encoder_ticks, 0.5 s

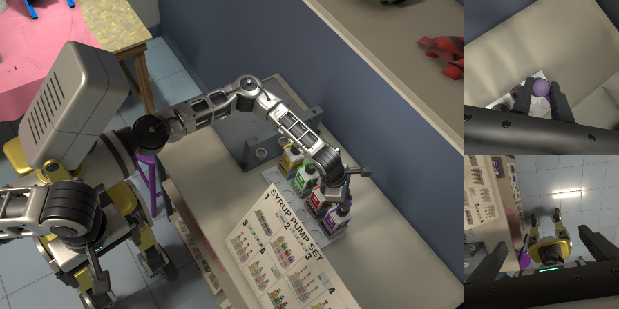R joints 161 4 -123 64 -19 107 -131, 340 -25 586, 0 0 -100, 0 -100 0, 110. L joints 66 87 -70 84 72 -61 36, 456 612 207, 41 28 -87, 56 -83 0, 25. Torso joints 481. Base. Camera 642 -20 1302, -40 36 -84, 62 78 4
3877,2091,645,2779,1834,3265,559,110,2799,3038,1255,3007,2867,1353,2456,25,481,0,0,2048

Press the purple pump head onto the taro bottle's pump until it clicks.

3877,2091,645,2779,1834,3265,559,110,2799,3038,1254,3007,2867,1353,2456,37,481,0,0,2048
